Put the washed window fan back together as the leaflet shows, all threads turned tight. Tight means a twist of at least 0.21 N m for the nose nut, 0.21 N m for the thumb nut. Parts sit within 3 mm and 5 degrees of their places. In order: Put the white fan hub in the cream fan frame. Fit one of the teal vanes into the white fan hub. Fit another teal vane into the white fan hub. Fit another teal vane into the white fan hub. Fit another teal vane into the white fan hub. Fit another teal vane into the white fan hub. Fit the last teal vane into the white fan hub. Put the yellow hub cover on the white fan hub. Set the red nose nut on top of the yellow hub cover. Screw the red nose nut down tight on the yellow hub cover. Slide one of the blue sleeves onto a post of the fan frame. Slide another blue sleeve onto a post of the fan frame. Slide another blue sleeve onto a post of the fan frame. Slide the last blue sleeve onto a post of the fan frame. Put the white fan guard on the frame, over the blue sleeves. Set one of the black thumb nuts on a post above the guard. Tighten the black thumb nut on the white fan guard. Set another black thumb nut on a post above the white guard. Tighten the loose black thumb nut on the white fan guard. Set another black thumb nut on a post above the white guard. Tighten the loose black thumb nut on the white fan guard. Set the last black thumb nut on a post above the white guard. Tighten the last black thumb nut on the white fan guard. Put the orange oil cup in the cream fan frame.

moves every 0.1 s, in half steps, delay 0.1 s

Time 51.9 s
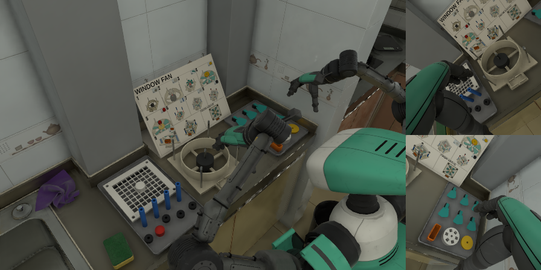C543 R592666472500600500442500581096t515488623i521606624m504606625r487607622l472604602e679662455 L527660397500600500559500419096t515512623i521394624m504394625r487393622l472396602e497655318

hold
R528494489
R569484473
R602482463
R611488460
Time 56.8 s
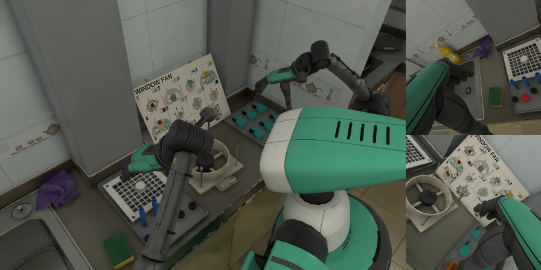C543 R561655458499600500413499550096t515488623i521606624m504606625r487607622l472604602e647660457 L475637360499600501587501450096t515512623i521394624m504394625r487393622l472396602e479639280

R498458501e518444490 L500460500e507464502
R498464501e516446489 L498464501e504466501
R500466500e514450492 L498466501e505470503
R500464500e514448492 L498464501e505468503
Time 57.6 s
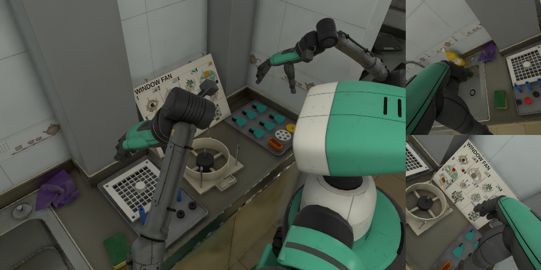C543 R561639459500600500413499550096t515488623i521606624m504606625r487607622l472604602e652637454 L474621360499600501587501450096t515512623i521394624m504394625r487393622l472396602e481625282

R498472501500500500500e519440486 L497474503499500498500e504476505
R498484501e514454485 L498484501e497490509
R498494501e509476489 L498496501e495504510
Re501494496
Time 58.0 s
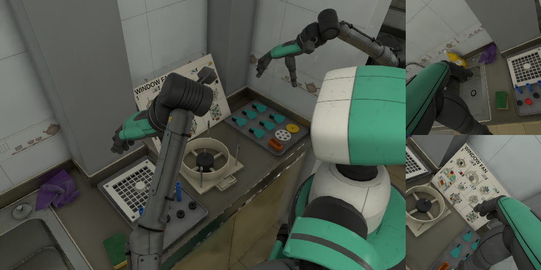C543 R560635459500600500413500550096t515488623i521606624m504606625r487607622l472604602e656627451 L474618360500600501587500450096t515512623i521394624m504394625r487393622l472396602e481623283

R499496502500500500500
hold
R502498499
hold
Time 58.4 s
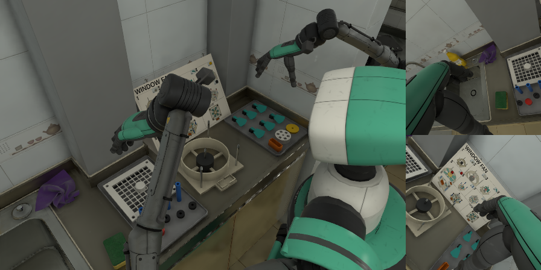C543 R560635459500600500413500550096t515488623i521606624m504606625r487607622l472604602e655627451 L474618361500600501587500450096t515512623i521394624m504394625r487393622l472396602e481623283

Rr500497501
Ri501500500m501500500r500476499l501488505
Ri502500500m502500500r501442481l504457504
Ri502500500r502440455l507438480
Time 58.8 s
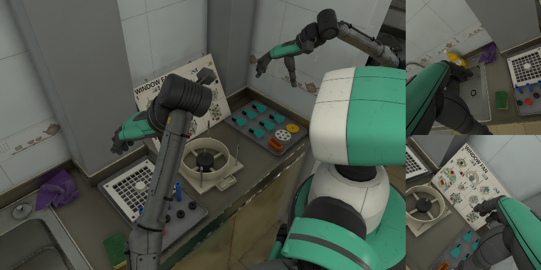C543 R560635459500600500413500550096t515488623i522605624m505606625r487577620l473587608e655627451 L474618361500600501587500450096t515512623i521394624m504394625r487393622l472396602e481623283

Rr503463450l506451456
Rr501489468l503478458
Rr501499489l501498478
Rl500501492
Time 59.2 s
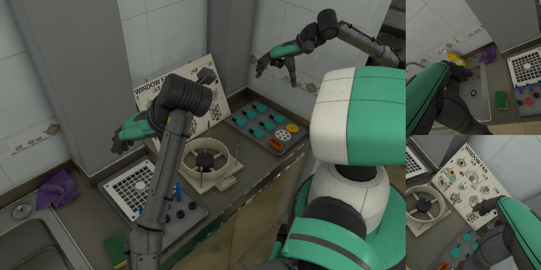C543 R560635459500600500413500550096t515488623i523606624m506606625r490539571l479538564e655627451 L474618361500600501587500450096t515512623i521394624m504394625r487393622l472396602e481623283

R504510507500498500500t500503501i500493501m500496500r500501495l500501496
R513540529500496500500t500505501i500492501m500495500r500501496
R524570551500494500500m500495500
R531584560500492500500t500505501m500495500
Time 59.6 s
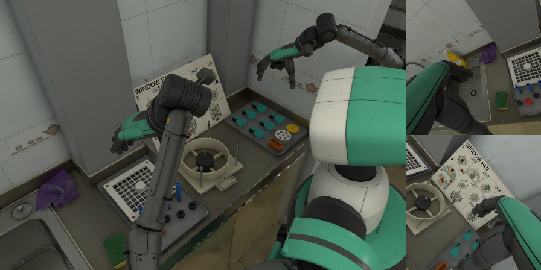C543 R562643465500600500412500548092t515492624i523598625m506602625r490540567l479539560e661627444 L474618361500600501587500450096t515512623i521394624m504394625r487393622l472396602e481623283

R532586557500492500500i501499500m500499500
R531588553501492502500t500509502i500496501m500496501r500500498l500500498
R531590549501492502500t500502500i501500500m500498500r500500499l501500500
R532590545500494500500t500504501i500498501m500497500l500500499
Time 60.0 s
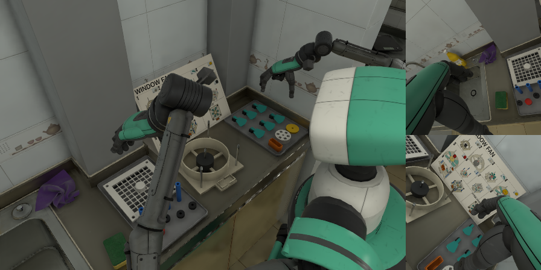C543 R568660475500600500410500543083t515498625i524595626m506598626r490540566l478539559e667627437 L474618361500600501587500450096t515512623i521394624m504394625r487393622l472396602e481623283

R534590542500494500500t500508501i500496501m500495500r500500498l500501498e511510482
R537592539500492500500t500497500i500501500m501500500r500500501l500500501e512512484
R538594537502492499500t500501500i500500499m500499500r499500500l500500501e507512489
R539596532502494499500t500494498i500504499m500503500r500500502
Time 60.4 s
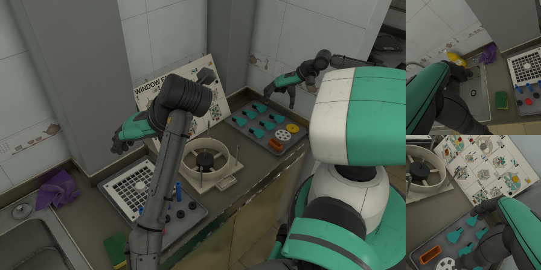C543 R577683485500600499407501537081t515499626i524595626m506596626r490540565l479539559e670630432 L474618361500600501587500450096t515512623i521394624m504394625r487393622l472396602e481623283

R538596528501494502500
R539596526500492500500
R539596526502492499500
R539596524502494499500
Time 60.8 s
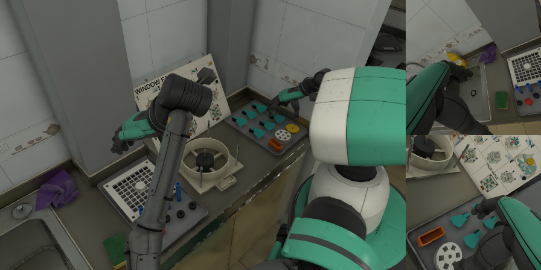C543 R584701490500600499405500532086t515496624i524597626m506597626r490540566l478539559e670631432 L474618361500600501587500450096t515512623i521394624m504394625r487393622l472396602e481623283

R535588521500494500500e497528509
R520562511
R507534502
hold
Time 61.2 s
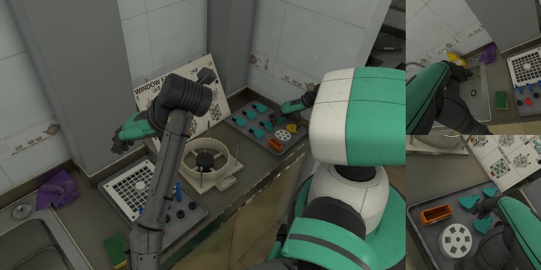C543 R590717493500600499404500529086t515496624i524597626m506597626r490540566l478539559e669636435 L474618361500600501587500450096t515512623i521394624m504394625r487393622l472396602e481623283

hold
hold
R500500500
R500508500
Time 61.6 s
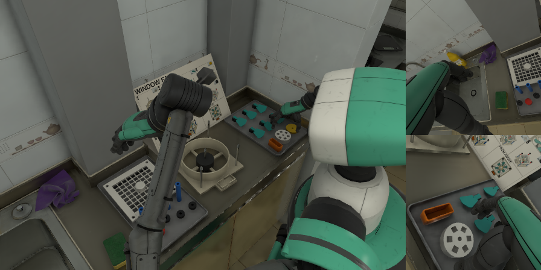C543 R590718493500600499404500529086t515496624i524597626m506597626r490540566l478539559e668636435 L474618361500600501587500450096t515512623i521394624m504394625r487393622l472396602e481623283

R498532501
R498552501
R498550501
R500534500
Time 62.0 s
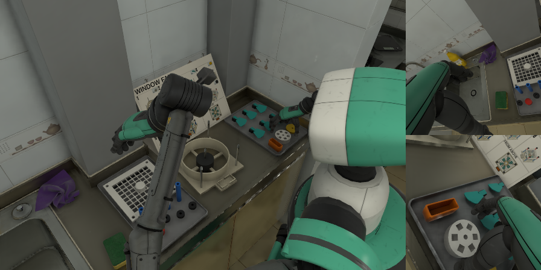C543 R590726493500600499404501529086t515496624i524597626m506597626r490540566l478539559e667637438 L474618361500600501587500450096t515512623i521394624m504394625r487393622l472396602e481623283

hold
R500502500
R500500500t500502500
Rt500506500i500496500m500496500
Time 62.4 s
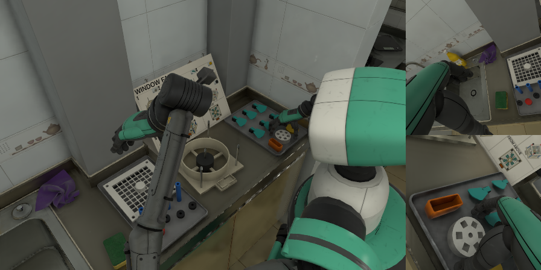C543 R590729493500600499404500529085t515497624i524597626m506597626r490540566l478539559e666638439 L474618361500600501587500450096t515512623i521394624m504394625r487393622l472396602e481623283

hold
Rt500505500i500496500m500496500
Rt500505500i500496500m500496500
Rt500505500i500496500m500495500
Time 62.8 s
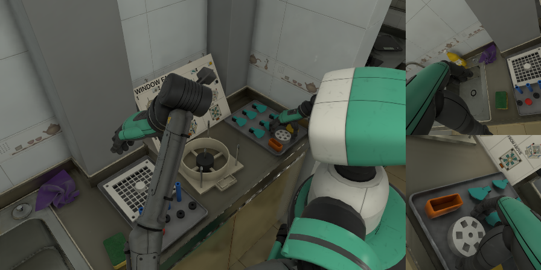C543 R590729493500600499404500529074t515503624i524592626m506593626r490540566l478539559e666638439 L474618361500600501587500450096t515512623i521394624m504394625r487393622l472396602e481623283

Rt500505500i500496500m500495500
Rt500505500i500496500m500495500
Rt500505500i500496500m500495500
Rt499500500i500496500m500495500
Rt500503500i500499500m500499499r500500499
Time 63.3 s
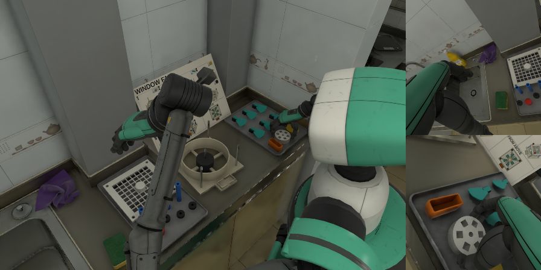C543 R590729493500600499404500529064t515508624i524587626m506587626r490540566l478539559e666638439 L474618361500600501587500450096t515512623i521394624m504394625r487393622l472396602e481623283

Rt500510500i500497500m500497499r500500498l501500498
Rt501517499i500495500m500495499r500500497
Rm500494499r500500497l501500497
Rt501515499i499492500m500492499r500500497
Rr500500497l500500498
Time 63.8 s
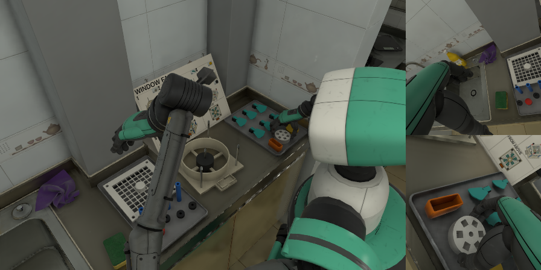C543 R590729493500600499404501529062t515510624i524587625m506587625r490540563l479539557e666638439 L474618361500600501587500450096t515512623i521394624m504394625r487393622l472396602e481623283

Rr500500497l500500498
Rr500500497l500501498
R500486500
R499468498r500501497l500501498
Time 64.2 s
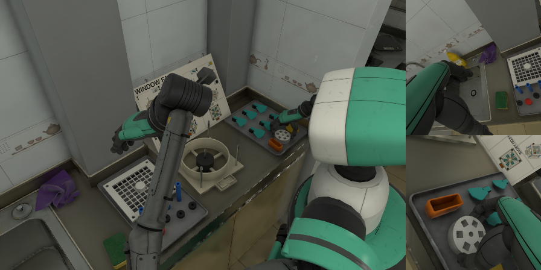C543 R590729493500600499404501529062t515510624i524587625m506586625r491540560l479540554e666638439 L474618361500600501587500450096t515512623i521394624m504394625r487393622l472396602e481623283

R492452494
R480442489500502500500
R454446480r499501499l500501498e499484502
R428458467
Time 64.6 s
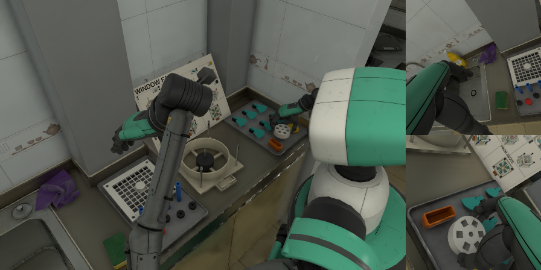C543 R585717491500600500405500530061t515510624i524587625m506586625r490541557l479541552e667635437 L474617361500600501587500450096t515512623i521394624m504394625r487393622l472396602e481623283

R413468461
R415474459498502501500r500501499
R417474460
R417472460e468510539
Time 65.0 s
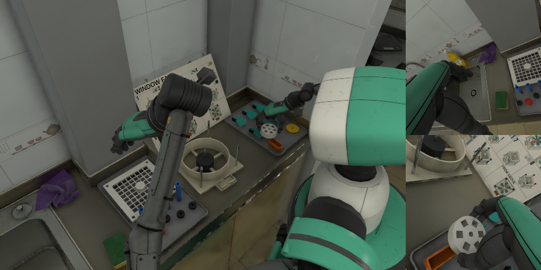C543 R567711483501600499405501531061t515510624i524587625m506586625r490542556l478542551e661632445 L474618361500600501587500450096t515512623i521394624m504394625r487393622l472396602e481623283

R415472461501502502500e464516540
R415472461
R418476462498502501500
R421476465498504501500
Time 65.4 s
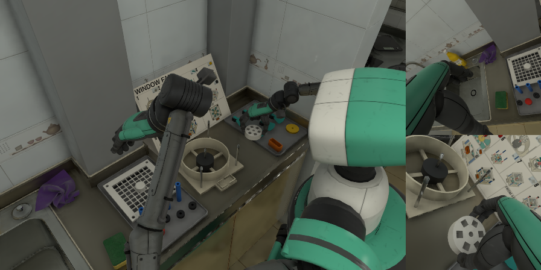C543 R549706476500600499405500532061t515510624i524587625m506586625r490542556l478542551e652635454 L474618361500600501587500450096t515512623i521394624m504394625r487393622l472396602e480623284

R422480463
R420482462
R418486462500502500500
R418488462
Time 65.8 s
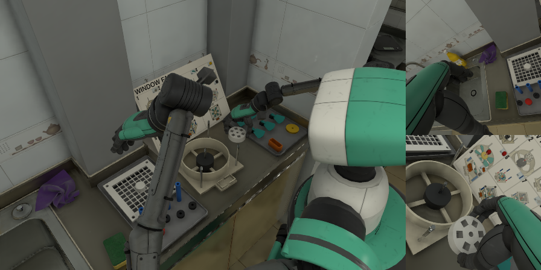C543 R534702469500600499406500534061t515510624i524587625m506586625r490542556l478542551e642637462 L474617361500600501587500450096t515512623i521394624m504394625r487393622l472396602e480623284

R418492462500502500500
R417494460e409506530
R416498463500502500500e407506524
R416498463e403502517
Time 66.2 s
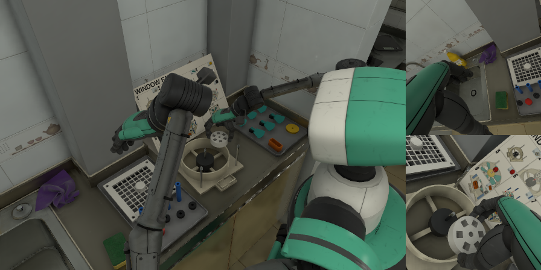C543 R513701460500600499406501535061t515510624i524587625m506586625r490542556l478542551e619640471 L474617361500600501587500450096t515512623i521394624m504394625r487393622l472396602e481623283

R441512472e431508508
R476522489
R498522499
R504510501
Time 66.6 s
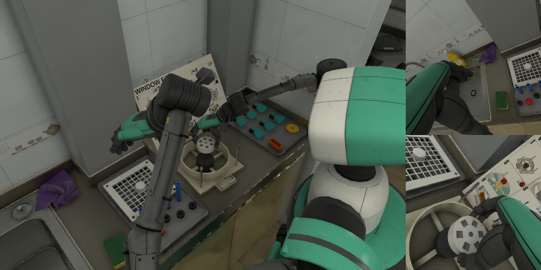C543 R505704456501600499407501536061t515510624i524587625m506586625r490542556l478542551e609642472 L473618361500600501587500450096t515512623i521394624m504394625r487393622l472396602e481623283

hold
hold
R496504501500502500500
R493510504
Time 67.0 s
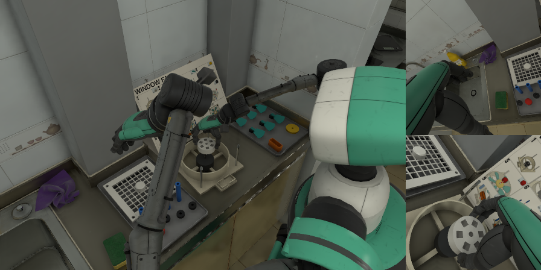C543 R505705457500600499407501536061t515510624i524587625m506586625r490542556l478542551e609642472 L474618361500600501587500450096t515512623i521394624m504394625r487393622l472396602e481623283

R493512504501502502500
R497510503
R500510500
R502510499
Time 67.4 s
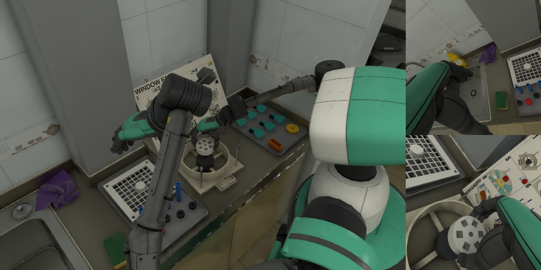C543 R504708457500600499407500537061t515510624i524587625m506586625r490542556l478542551e608643472 L474618361500600501587500450096t515512623i521394624m504394625r487393622l472396602e481623283

hold
R500502500
hold
hold
R499516498
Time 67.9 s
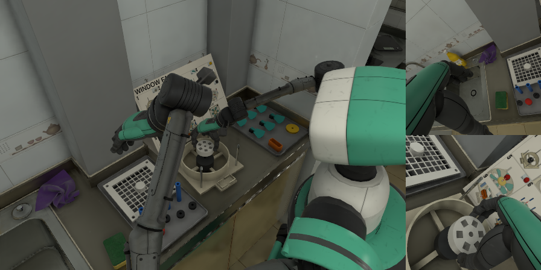C543 R504709457500600500407500537061t515510624i524587625m506586625r490542556l478542551e608643472 L474618361500600501587500450096t515512623i521394624m504394625r487393622l472396602e481623283

R499532498
R502542499
R502540499
R500532500
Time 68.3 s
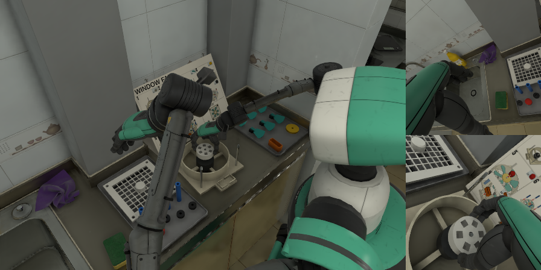C543 R505716457500600500407500537061t515510624i524587626m506586625r490542556l478542551e607646472 L474618361500600501587500450096t515512623i521394624m504394625r487393622l472396602e481623283

R499522498t501511499i499494500m501494500r500501500
R499510498t500504500i500498500m500498500
Rt500499500i500501500m500501500r500499500
Rt500499500i500502500m500501500r500499500
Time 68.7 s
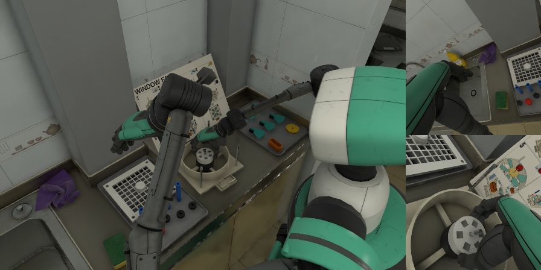C543 R504720457500600500407500537064t515508624i524588625m506587625r490542556l478542551e606647471 L474618361500600501587500450096t515512623i521394624m504394625r487393622l472396602e481623283

Rt500498500i500502500m500502500
Rt501498500i500502500m500502500
Rt501493500i500505500m500506500r500500501l500499501
Rt500493500i500505500m500506500r500498503
Ri500503500m500504500r500499506l500499504
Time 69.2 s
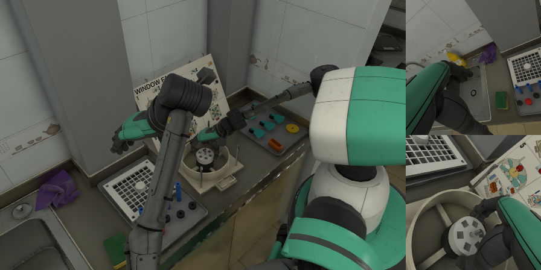C543 R504720457500600500407500537076t515502624i524593626m506593625r490541557l478541551e606647471 L474618361500600501587500450096t515512623i521394624m504394625r487393622l472396602e481623283

Rl500499503
Rt500499500r500500503l501499506
Rr500500502
Rm501500500r500500502l501499504
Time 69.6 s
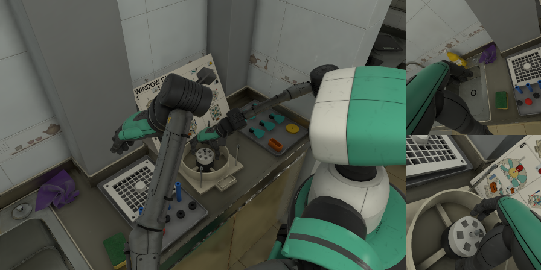C543 R504720457500600500407500537079t515500624i524594626m506594625r490540563l479539557e606647471 L474618361500600501587500450096t515512623i521394624m504394625r487393622l472396602e481623283

Rr500500502l500500502
Rr500500502
R502496499r500500502
R500482500
R501462502
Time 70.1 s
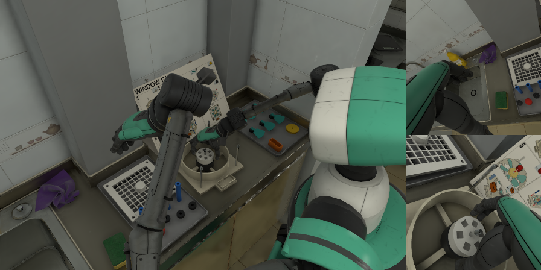C543 R504718457500600500407500537079t515500624i524594626m507594625r490540566l479539559e607647471 L474618361500600501587500450096t515512623i521394624m504394625r487393622l472396602e481623283

R501442502
R500434500
R500454500e502482501
Re501488502
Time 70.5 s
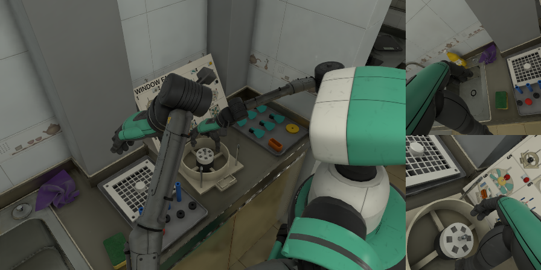C543 R505707457499600500407500537079t515500624i524594626m507594625r490540566l479539559e609643472 L474618361500600501587500450096t515512623i521394624m504394625r487393622l472396602e481623283

R500498500
hold
hold
Rt500499500i499502500m499494499
Rt500495500i496506500m498473491
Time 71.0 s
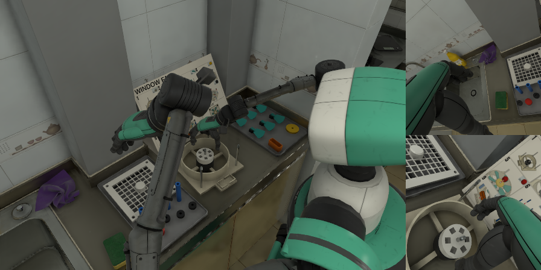C543 R504707457500600500407500537079t515499624i524594626m507594625r490540566l479539559e608642472 L474617361500600501587500450096t515512623i521394624m504394625r487393622l472396602e481623283

Rt500491499i493509499m498459474
Rt500490499i493509498m500460460
Rm502477460
hold
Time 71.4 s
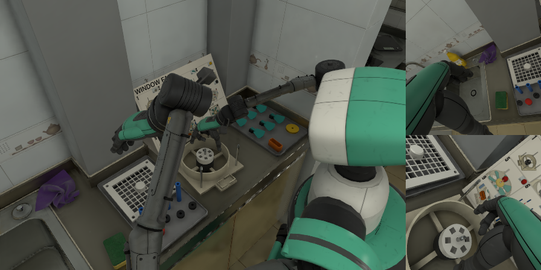C543 R504707457500600500407500537071t515491624i517603625m505552599r490540566l479539559e608642472 L474618361500600501587500450096t515512623i521394624m504394625r487393622l472396602e481623283

hold
hold
hold
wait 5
R516496512499516498500t500505501i499495501
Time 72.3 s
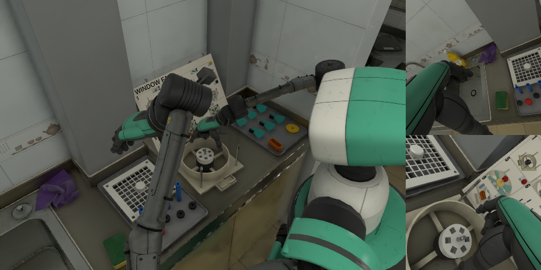C543 R504707457500600499407500537071t515488623i516606624m506544575r490540566l479539559e608642472 L474618361500600501587500450096t515512623i521394624m504394625r487393622l472396602e481623283

R533490526499532498500t500511502i499488502
R539488532500538500500t500516501i500483501
R538490530500538500500t500513500i500486500
R538494528500540500500t500510500i500489500
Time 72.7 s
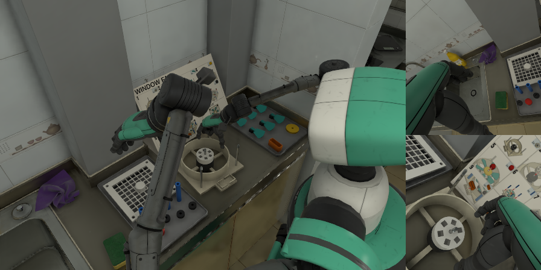C543 R511705462500600499417500556050t515501625i515590625m506544575r490540566l479539559e614642471 L474618361500600501587500450096t515512623i521394624m504394625r487393622l472396602e481623283

R538496530500540500500t500510500i500488500
R538496530499538498500t500514500i500487500
R538496530501538498500i500488500
R538500530501538498500t500509500i500489500
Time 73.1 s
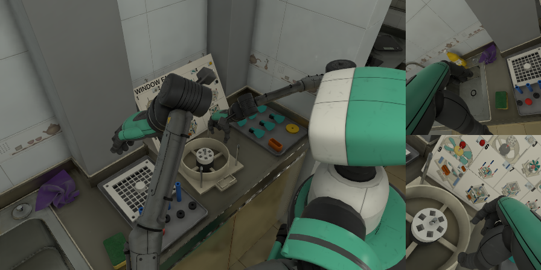C543 R519704469499600499437500578029t515515625i515576625m506543575r490540566l479539559e618642471 L474618361500600501587500450096t515512623i521394624m504394625r487393622l472396602e481623283

R538502530499540498500t500509500i500495500
R539502532500540500500t500505500
R538504530500538500500t501503499i501494499m500500499
R538506530499538498500t500501500i500498500
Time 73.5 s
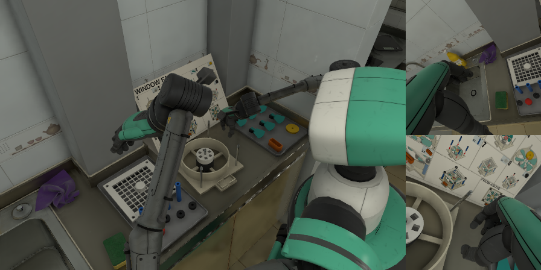C543 R528704475499600499462500592016t515524625i515569625m506543575r490540566l479539559e621642470 L474618361500600501587500450096t515512623i521394624m504394625r487393622l472396602e481623283

R538506530499538498500t500502500i500498500
R536508531501538498500t500508499i500495499m500500499r500500499l500500499
R536510531502540499500t500501500i499500500m500500501r499500500l501500500
R538510528500540500500t500504499i500495499m500501500
